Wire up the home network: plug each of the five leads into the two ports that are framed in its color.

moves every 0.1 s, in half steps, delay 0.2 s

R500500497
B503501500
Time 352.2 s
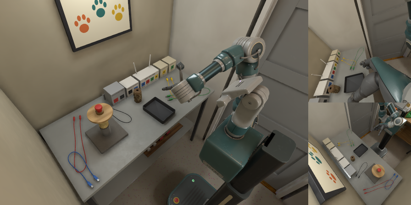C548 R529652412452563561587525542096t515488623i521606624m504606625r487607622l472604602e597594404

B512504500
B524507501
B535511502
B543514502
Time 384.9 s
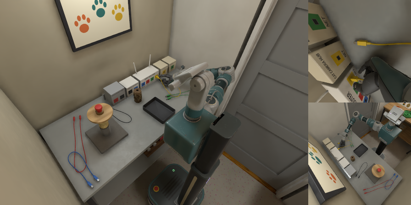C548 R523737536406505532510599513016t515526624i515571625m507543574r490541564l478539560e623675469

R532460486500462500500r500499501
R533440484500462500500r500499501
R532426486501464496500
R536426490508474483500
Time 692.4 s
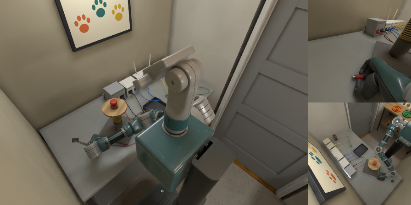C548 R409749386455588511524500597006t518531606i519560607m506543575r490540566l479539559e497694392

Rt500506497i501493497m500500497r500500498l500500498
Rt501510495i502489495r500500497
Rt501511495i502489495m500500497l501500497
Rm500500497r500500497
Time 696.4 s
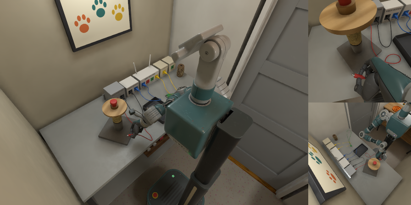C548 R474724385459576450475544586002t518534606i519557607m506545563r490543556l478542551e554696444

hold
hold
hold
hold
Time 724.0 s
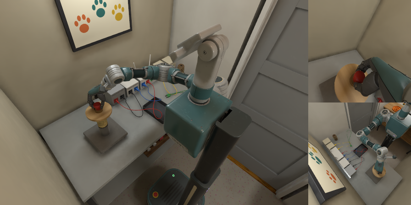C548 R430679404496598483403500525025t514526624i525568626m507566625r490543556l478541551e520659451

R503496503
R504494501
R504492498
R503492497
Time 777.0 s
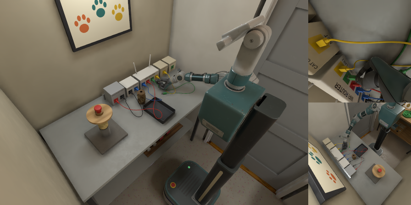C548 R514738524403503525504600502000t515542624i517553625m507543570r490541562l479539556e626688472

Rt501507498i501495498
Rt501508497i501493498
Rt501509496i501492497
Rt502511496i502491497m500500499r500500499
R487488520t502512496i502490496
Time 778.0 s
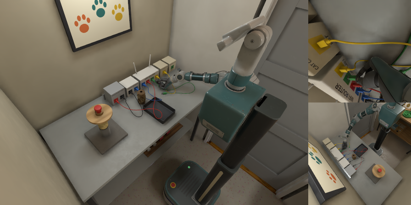C548 R514738525403504524504600501000t515544624i516553625m507544568r490541560l478540554e625687472

Rt502513495i502489496
Rt502514495i502488496
Rt502515494i502487495
Rt502516494l500500499
R490490508t501508496i501493497m500500502r500499501l501500501
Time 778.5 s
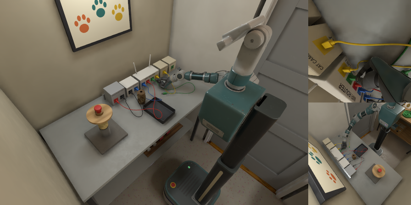C548 R514737527403503525504600502000t515543624i517552625m507544566r490542559l478540554e625687473

R497492500t501495500i500505500m500501503r499500503l500500502
R501496496t501485500i499513500m500501505r499500504l501499506
R504496493t500485501i498515501r500500504
R505496491i498514501r500500503l501499503
R508496494500498500500i499505500m500500502r500500502l500500501
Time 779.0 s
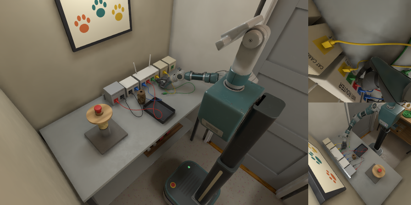C548 R514737527403502525503600502000t515538624i517556624m507545569r490542561l478540556e626687472

R513490504496486499500i500501500r500499502l500500501e502496504
R519478512490474499500i500499500e497494506
R530458506487466499500m499499501
R536444493490462499500i500499500
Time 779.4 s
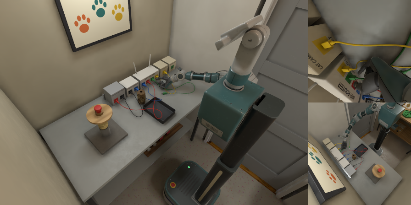C548 R516736526402503521503600501014t515527625i515568625m507545572r490541565l479539559e627686472

R535434486497464497500
R526432483504466496500m500499501
R513446482514466494500
R504464484522468496500
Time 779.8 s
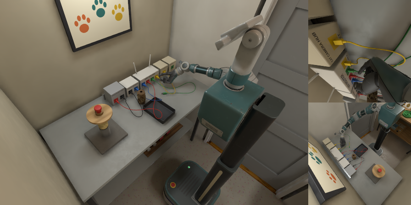C548 R523726525400505496505600495014t515527625i515567625m506544573r490540566l479539560e631682475

R501476484527472497500
R499480486527472497500
R499482486527472500500
R497484486527474500500
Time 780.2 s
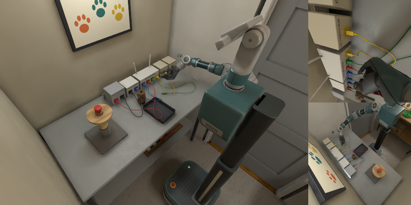C548 R525717522404510474508599510014t515527625i515567625m506543574r490540566l479539560e632677477

R497486486528474502500
R497488486529474504500
R497490486527474506500
R495490485527474506500
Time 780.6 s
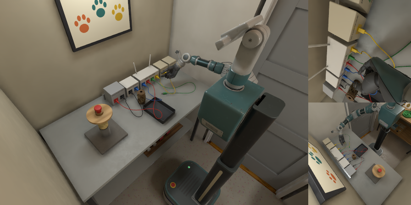C548 R525715519410516460505596528014t515527625i515567625m506543574r490540566l479539560e631676478

R495488485529476507500
R495490485527476509500
R497492486526476510500
R494492486526476510500
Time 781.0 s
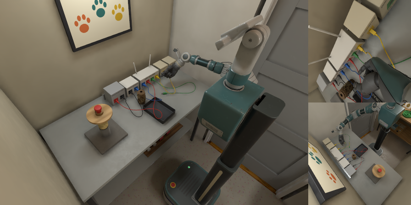C548 R524713516419523445492587549014t515527625i515567625m506543574r490540566l479539560e631676478

R494492486526474513500
R495492485526474513500
R497494486525476512500e497502500
R497492486525474512500
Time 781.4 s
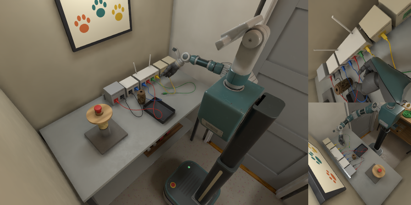C548 R523712513429528436475575561014t515527625i515567625m506543574r490540566l479539560e630677478

R498492487526474513500
R498494487523474513500
R498496487525474512500
R499494489525472512500
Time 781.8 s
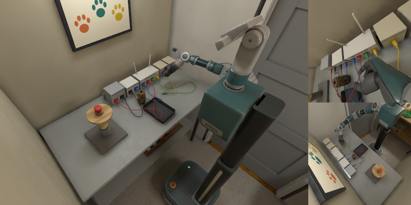C548 R523711510439535429456560567014t515527625i515567625m506543574r490540566l479539560e629678478

R502494489524472509500
R504496490524472509500
R504498490526474507500
R505500491526474507500
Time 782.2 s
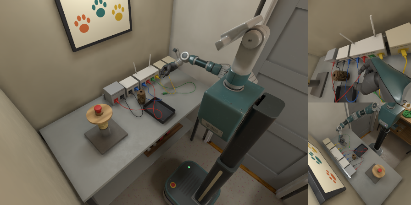C548 R523710508451543424438545565014t515527625i515567625m506543574r490540566l479539560e627679478

R510500492527474506500
R513500495529474504500
R515500498531476501500
R515502498530480500500
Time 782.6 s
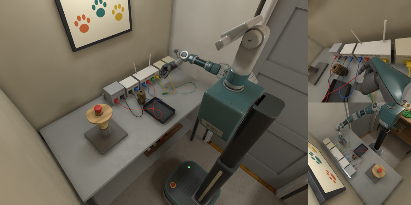C548 R525711507464555425424529558014t515527625i515567625m506543574r490540566l479539560e625679478

R511502497518488501500
hold
hold
hold
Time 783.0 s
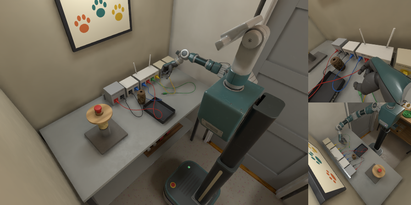C548 R528712508474568432416519551014t515527625i515567625m506543574r490540566l479539560e626678478

R508502500514494499500
R520504502530490500500
R527506503535488500500
R526508504537490501500
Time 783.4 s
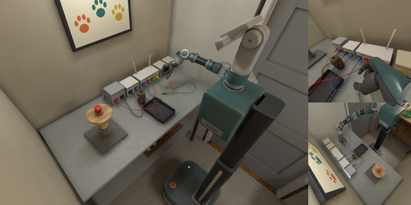C548 R530713508476573436414515549014t515527625i515567625m506543574r490540566l479539560e627678478

R526510504537492501500e539486495
R527510506538492502500
R526512504537490504500
R524510503534486504500
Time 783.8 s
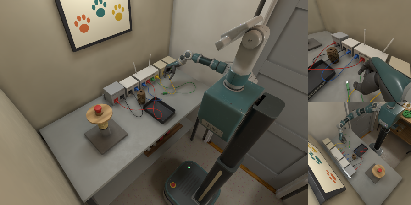C548 R536715511480588456410502544014t515527625i515567625m506543574r490540566l479539560e635675478

R520510502531482504500
R518510501530478506500
R515510498527474506500
R513508498526472504500
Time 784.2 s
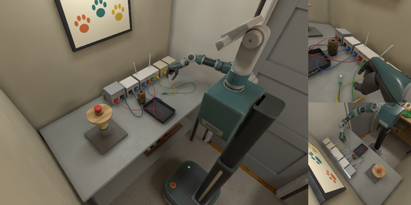C548 R541718513481595477406489532014t515527625i515567625m506543574r490540566l479539560e642674476

R510510495523470502500
R508508494520468502500
R505506491520466502500
R502506491518466501500
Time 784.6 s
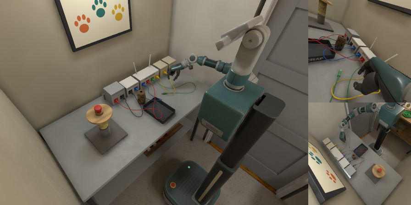C548 R543720513482598490402483508014t515527625i515567625m506543574r490540566l479539560e644674474

R501504490518466501500
R499504489517466502500
R498504487516466501500
R497504486517466499500
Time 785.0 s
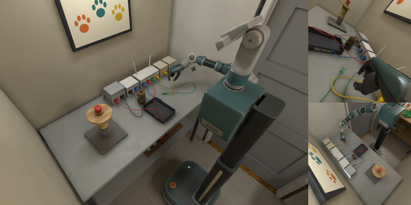C548 R544722512482598498404482481014t515527625i515567625m506543574r490540566l479539560e642676474

R495502485517466499500
R494502486518466501500
R494502486518468501500
R495502485518468501500
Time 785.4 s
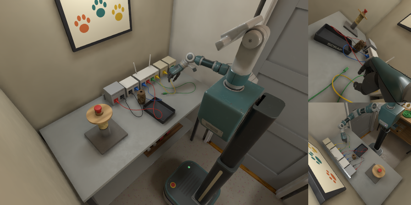C548 R543723510481598505412486455014t515527625i515567625m506543574r490540566l479539560e639677475

R494500483519466503500
R494502483519466503500
R494502483519468503500e490496505
R492502485519468506500
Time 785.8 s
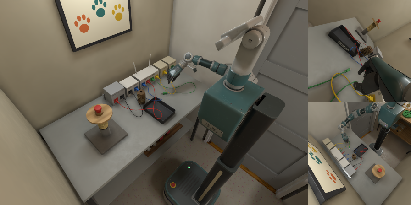C548 R542723508477596513426492433014t515527625i515567625m506543574r490540566l479539560e636678476

R492502485517468508500
R494504483516468509500
R492504485515468513500
R494506483513466515500
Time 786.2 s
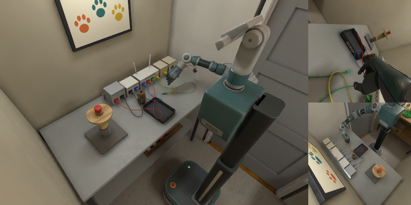C548 R540724505469593519445499417014t515527625i515567625m506543574r490540566l479539560e634678476

R494506486512468514500
R494506486511468515500
R495510487508468518500
R494512486505466518500
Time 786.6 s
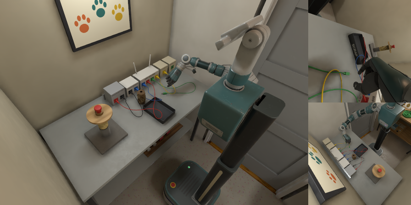C548 R538725502455587518466502406014t515527625i515567625m506543574r490540566l479539560e633679476

R492514488505466518500
R491516489502468518500
R492524490499468518500
R492530490498468517500
